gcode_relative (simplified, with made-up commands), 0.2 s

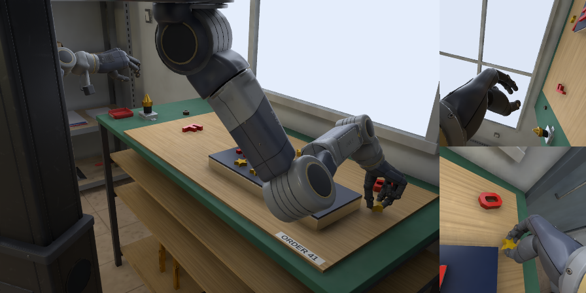R 400 -587 42, 0 0 -100, 51 -86 0, 15, tips 14 25 125, 24 54 126, 6 55 126, -10 40 61, -21 39 55. L 566 210 272, 82 0 -57, -36 78 -52, 22, tips 15 -28 124, 24 -65 126, 6 -65 125, -10 -40 66, -21 -39 60. Base. Camera -502 -443 533, 88 28 -39, 31 -95 1

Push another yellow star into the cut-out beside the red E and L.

T1 G91 G1 X-2.2 Y12.0 Z31.7 A0.2 B0.2 C1.2 S0.2
T1 M100 (ring) 0.0 0.0 -1.3
T1 M100 (little) -0.1 0.6 -1.0
